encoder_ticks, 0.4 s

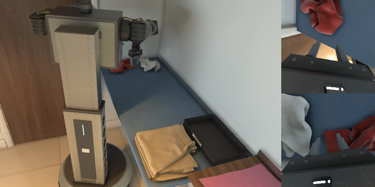R joints 76 14 -102 51 -69 2 86, 617 -210 39, -2 3 -100, -67 74 4, 51. L joints 92 -16 -116 90 -74 -9 138, 458 -43 122, 24 12 -96, -82 -51 -26, 51. Torso joints 798. Base. Camera -1146 -362 924, 83 4 -56, 8 -100 5
2915,2212,882,2624,1258,2066,3023,51,3092,1865,732,3066,1202,1942,3623,51,798,0,0,2048

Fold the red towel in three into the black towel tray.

2893,2196,888,2568,1269,2075,3044,51,3092,1865,732,3066,1202,1942,3622,51,798,0,0,2048
